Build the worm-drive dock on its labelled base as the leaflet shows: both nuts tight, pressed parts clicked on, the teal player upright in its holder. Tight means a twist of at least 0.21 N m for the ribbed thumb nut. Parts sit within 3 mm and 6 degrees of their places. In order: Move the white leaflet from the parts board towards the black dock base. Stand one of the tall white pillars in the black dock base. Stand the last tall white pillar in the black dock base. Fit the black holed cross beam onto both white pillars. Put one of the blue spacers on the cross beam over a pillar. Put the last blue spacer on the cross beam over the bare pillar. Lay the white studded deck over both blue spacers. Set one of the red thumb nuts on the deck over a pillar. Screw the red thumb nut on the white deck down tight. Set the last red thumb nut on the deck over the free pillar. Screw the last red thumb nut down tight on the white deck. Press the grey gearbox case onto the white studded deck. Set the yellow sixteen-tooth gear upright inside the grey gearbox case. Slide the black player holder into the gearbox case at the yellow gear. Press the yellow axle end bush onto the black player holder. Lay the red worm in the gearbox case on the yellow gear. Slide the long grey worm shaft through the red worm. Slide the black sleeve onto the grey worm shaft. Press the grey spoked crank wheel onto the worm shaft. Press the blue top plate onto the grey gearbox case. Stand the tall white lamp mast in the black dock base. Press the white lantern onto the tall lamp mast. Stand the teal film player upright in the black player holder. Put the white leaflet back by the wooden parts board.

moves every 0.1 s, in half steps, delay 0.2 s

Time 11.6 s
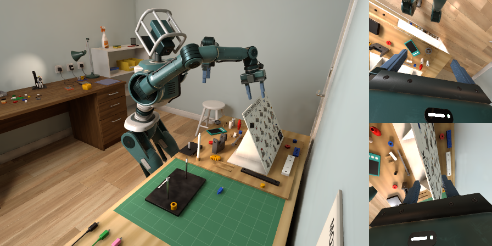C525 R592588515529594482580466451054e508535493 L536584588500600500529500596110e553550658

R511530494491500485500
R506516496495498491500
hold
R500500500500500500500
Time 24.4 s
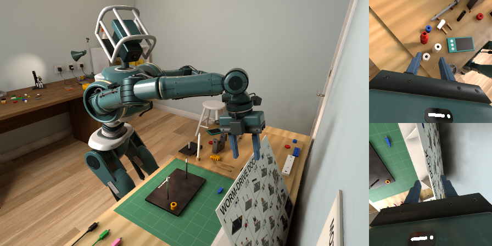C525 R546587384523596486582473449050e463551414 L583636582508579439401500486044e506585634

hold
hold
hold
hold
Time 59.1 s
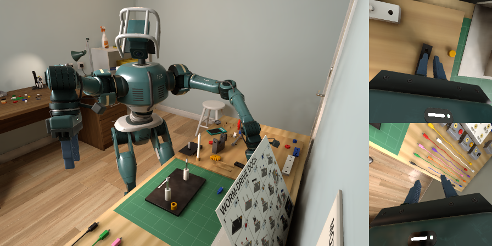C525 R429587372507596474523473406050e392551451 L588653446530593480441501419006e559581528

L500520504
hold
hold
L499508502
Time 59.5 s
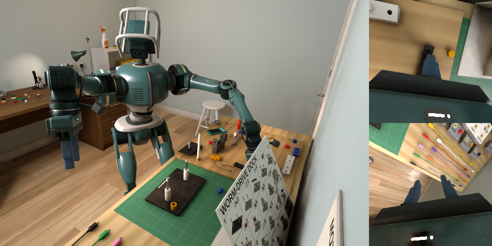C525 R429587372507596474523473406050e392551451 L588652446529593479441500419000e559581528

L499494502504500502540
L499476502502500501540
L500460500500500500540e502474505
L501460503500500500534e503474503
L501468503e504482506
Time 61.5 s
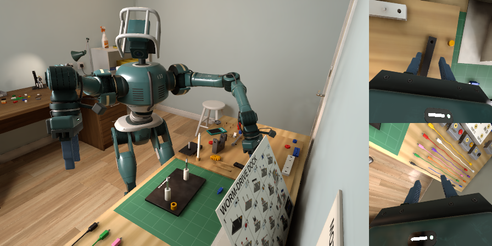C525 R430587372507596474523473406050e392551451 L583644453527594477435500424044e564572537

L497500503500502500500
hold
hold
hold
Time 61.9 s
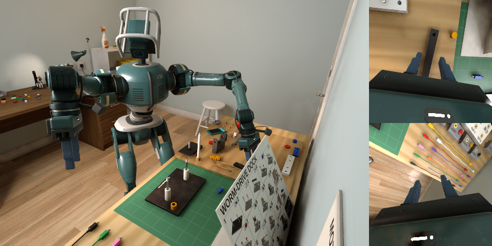C525 R430587372507596474523473406050e392551451 L581644456525594477433499426044e566571541

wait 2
L501516498
L503532499
L503540499500498500500
L500538500
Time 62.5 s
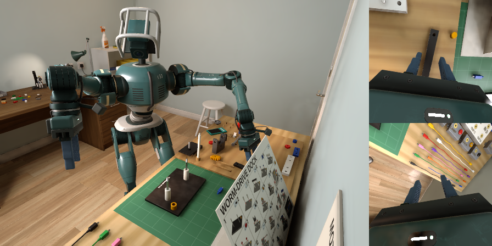C525 R430587372507596474523473406050e392551451 L581645456525594477433499426044e566572541

L500534500
L500528500
L500516500
hold
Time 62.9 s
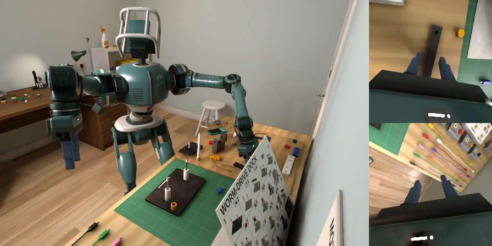C525 R430587372507596474523473406050e392551451 L581654456525594477434500425044e566577539

hold
L500502500500500500460
L500502500500500500460
L500502500500500500460
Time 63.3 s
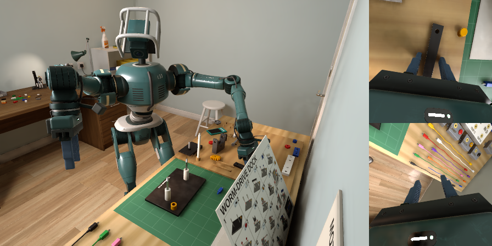C525 R430587372507596474523473406050e392551451 L581655456526594477434500425044e566577539

L499502497500500500467
hold
hold
hold
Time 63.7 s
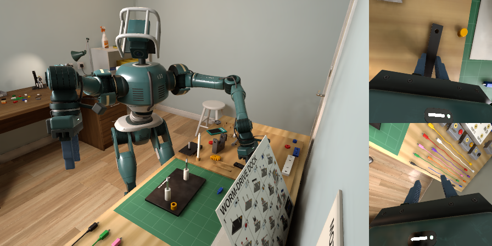C525 R430587372507596474523473406050e392551451 L581655456526594477434500425023e565577538

hold
L500484500
L498462499500504500500
L487442495500516500500
L472432490500530500500
L447430482502540501500
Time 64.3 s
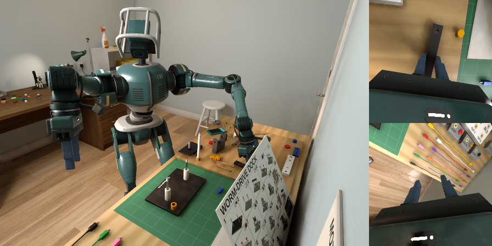C525 R430587372507596474523473406050e392551451 L581651456526594477433500426023e566575539

L426432475502544501500e492464499
L410440471500542500500
L402450469500538500500
L399458468500534500500
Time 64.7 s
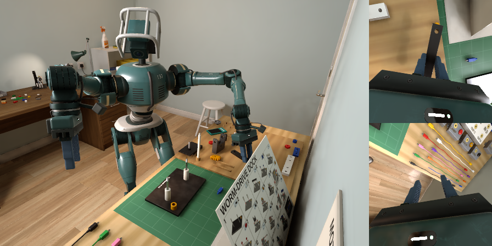C525 R430587372506596474523473406050e392551451 L570636452518594471415500448023e566568541

L399466468500532500500
L399470468500532500500
L397472467500532500500
L395476466500532500500e460486455
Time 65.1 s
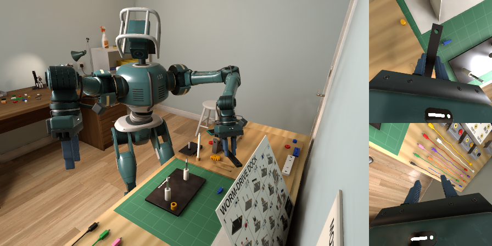C525 R430587372507596474523473406050e392551451 L548626445510594467404501472023e561564535

L395480466499532502500e457488453
L394482468499532502500
L394488468500534500500
L392494467500540500500
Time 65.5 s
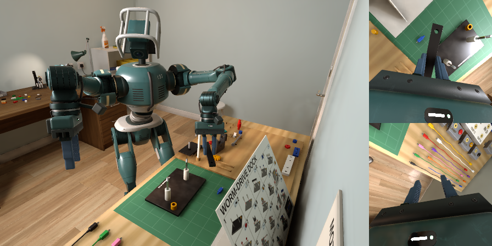C525 R430587372507596474523473406050e392551451 L525621438501594466400500497023e553561525

L394498468500544500500
L409508474500550500500
L428522480499554502500
L459532489499536502500
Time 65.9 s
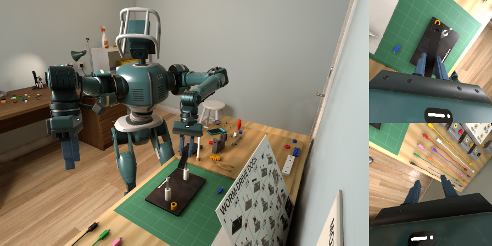C525 R430587372507596474523473406050e392551451 L501619431491594467404500527023e541563515

L486534496
L500522500
L502506501500500500500
hold
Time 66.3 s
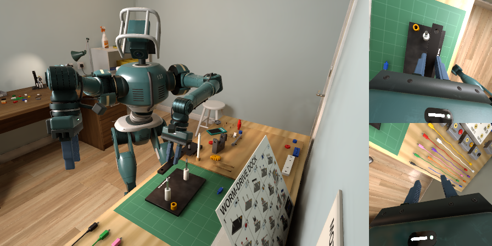C525 R430587372507596474523473406050e392551451 L491625428483594471414500551023e536569510

hold
hold
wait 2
L514500493497500501500
L527502488
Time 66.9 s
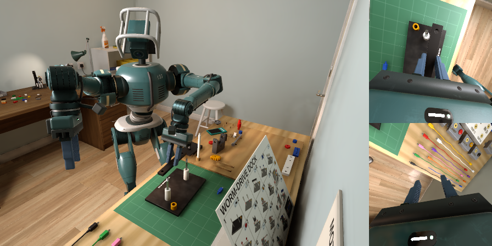C525 R430587372507596474523473406050e392551451 L491626428483594471414500551023e536569510

L526508489497500501500
L517514492
L506516496
L501516498500498500500
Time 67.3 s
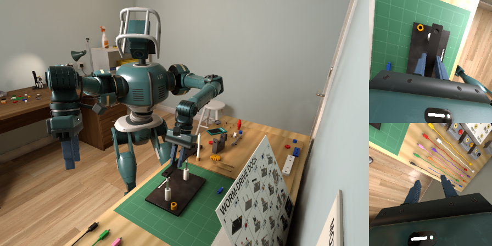C525 R430587372507596474523473406050e392551451 L495627426482593469414500551023e537571511

hold
hold
hold
hold
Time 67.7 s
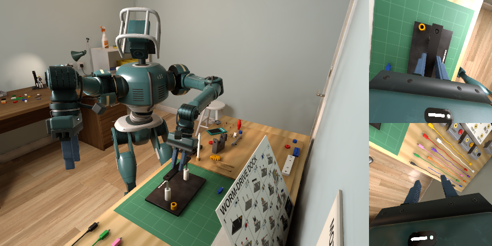C525 R430587372507596474523473406050e392551451 L496630426482593469414500551023e537572510

hold
L500510500
L500518500
L502518501
L502514501
L502508501500500500500
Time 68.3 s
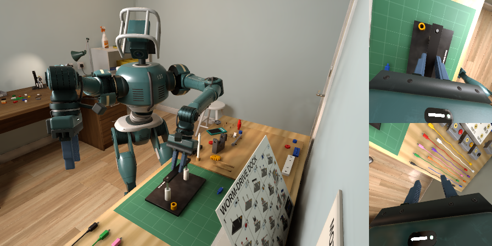C525 R430587372507596474523473406050e392551451 L496632426482593469414500550023e537574510

hold
hold
L499504502503498499500
L499502502
L500502500
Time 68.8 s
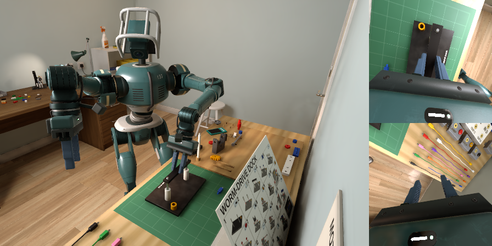C525 R430587372507596474523473406050e392551451 L496633426482593468414500550023e538574510

L503502497501502498500
L502502501501504498500
L501502503
L500502500500500500500
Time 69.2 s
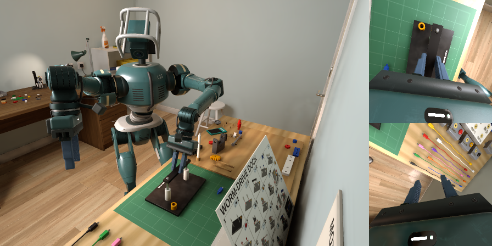C525 R430587372507596474523473406050e392551451 L496633426482593469414500551023e537574510

L501502498500496500500
L503500499
L504500500500502500500
L502500501
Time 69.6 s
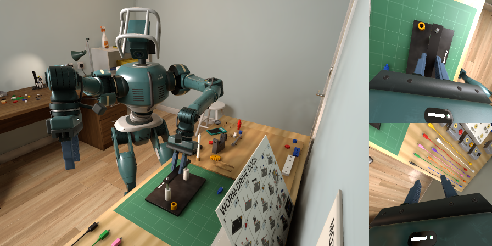C525 R430587372507596474523473406050e392551451 L496633426482593469413500550023e537574510

L499500502500502500500
L499502502
L502504501500498500500
L503504499
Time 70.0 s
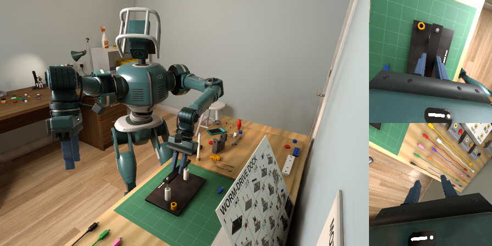C525 R430587372507596474523473406050e392551451 L496633426481593469414500551023e537574510

hold
hold
L502514501
L502528501
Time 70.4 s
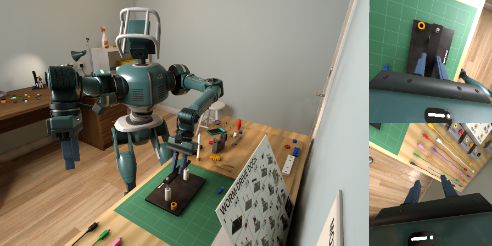C525 R430587372507596474523473406050e392551451 L496634426482593469414500551023e537575510

L502536501
L502532501
L502524501
L502516501
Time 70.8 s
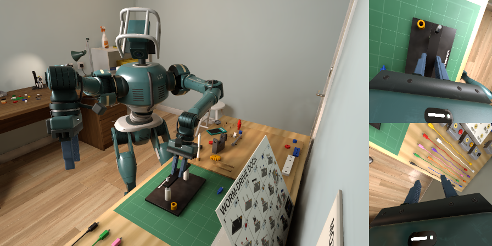C525 R430587372507596474523473406050e392551451 L496640426481593469414500551023e537578510

hold
hold
hold
L502504501
